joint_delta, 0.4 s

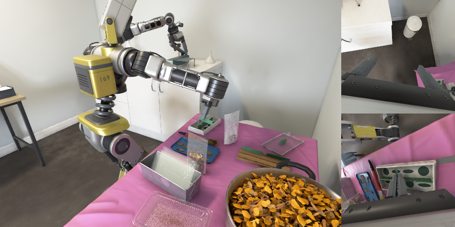R joints 56 63 -71 97 92 -100 -62, 336 -324 47, -44 8 -89, 89 10 -43, 2. L joints 111 16 -89 67 90 -85 41, 587 53 348, 40 -8 -91, -21 -98 0, 110. Torso joints 351. Base. Camera -465 -864 520, 65 64 -42, 69 -72 -4

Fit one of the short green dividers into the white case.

R504487488511464488538498 B500500500
